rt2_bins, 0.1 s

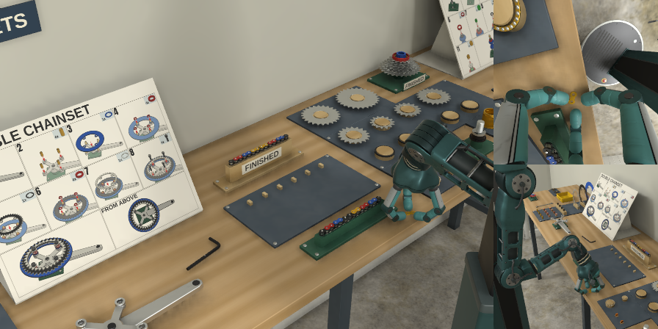R 261 140 -9, 0 0 -100, -100 -1 0, 22, tips 0 -21 136, 15 9 136, -17 10 136. Base. Camera -808 364 843, 82 9 -56, 9 -100 -3

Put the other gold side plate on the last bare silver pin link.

0 128 128 128 128 128 128 205 128 128 128 128 128 128 127 128 128 128 128 128
